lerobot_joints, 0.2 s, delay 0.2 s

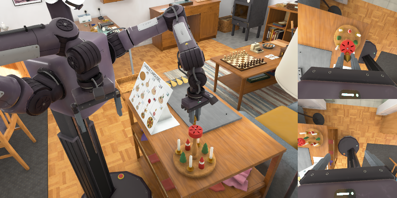R joints 164 47 -116 138 -75 54 -153, 292 -164 1242, 0 0 -100, -50 -87 0, 110. L joints 113 35 -117 101 -73 15 -56, 486 164 1045, 0 0 -100, -50 -87 0, 20. Torso joints 814. Base. Camera 690 -515 1651, -43 70 -57, 88 47 -9
{"right_j1.pos": 163.6, "right_j2.pos": 46.8, "right_j3.pos": -116.1, "right_j4.pos": 137.9, "right_j5.pos": -75.2, "right_j6.pos": 54.4, "right_j7.pos": -153.4, "right_grip.pos": 100, "left_j1.pos": 112.6, "left_j2.pos": 35.0, "left_j3.pos": -117.5, "left_j4.pos": 101.5, "left_j5.pos": -72.5, "left_j6.pos": 15.3, "left_j7.pos": -55.7, "left_grip.pos": 19, "t1.pos": 814.0, "forward.pos": 0.0, "left.pos": 0.0, "turn_left.pos": 0.0}

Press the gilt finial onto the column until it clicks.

{"right_j1.pos": 163.7, "right_j2.pos": 46.8, "right_j3.pos": -116.1, "right_j4.pos": 138.0, "right_j5.pos": -75.2, "right_j6.pos": 54.4, "right_j7.pos": -153.4, "right_grip.pos": 100, "left_j1.pos": 111.1, "left_j2.pos": 33.4, "left_j3.pos": -117.8, "left_j4.pos": 99.0, "left_j5.pos": -71.5, "left_j6.pos": 14.8, "left_j7.pos": -56.3, "left_grip.pos": 0, "t1.pos": 814.0, "forward.pos": -0.1, "left.pos": 0.0, "turn_left.pos": 0.0}
